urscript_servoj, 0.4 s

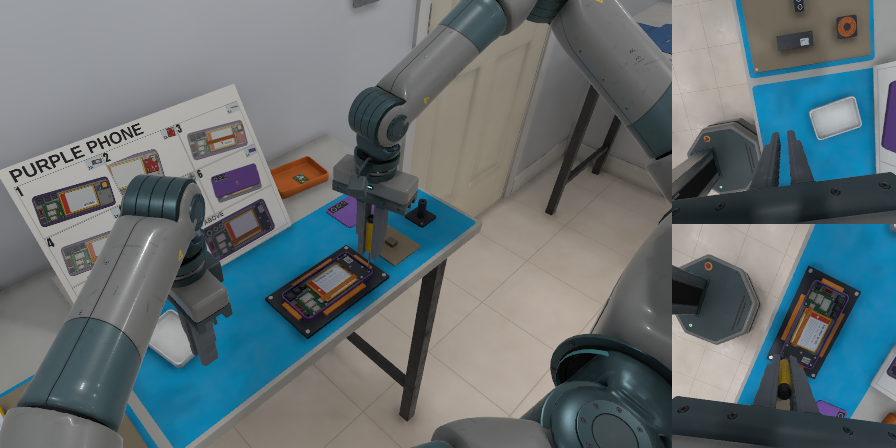R joints 125 7 -117 107 -60 62 159, 496 42 929, 1 0 -100, 97 26 1, 14. L joints 101 64 -87 115 -80 99 -39, 513 372 940, 0 0 -100, 100 -2 0, 13. Torso joints 580. Base. Camera 83 537 1545, 53 -53 -66, -70 -71 0
servoj([2.1801, 0.1217, -2.0393, 1.8643, -1.0435, 1.0889, 2.7787]) # right
rq_move(227) # right
servoj([1.7690, 1.1230, -1.5233, 2.0146, -1.3986, 1.7361, -0.6858]) # left
rq_move(230) # left
set_torso([0.580])
set_base([0.000, 0.000, 0.0000])

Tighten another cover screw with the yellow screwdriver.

servoj([2.1866, 0.1128, -2.0624, 1.8630, -1.0269, 1.0674, 2.8792]) # right
rq_move(255) # right
servoj([1.7703, 1.1216, -1.5227, 2.0127, -1.3974, 1.7376, -0.6860]) # left
set_torso([0.579])
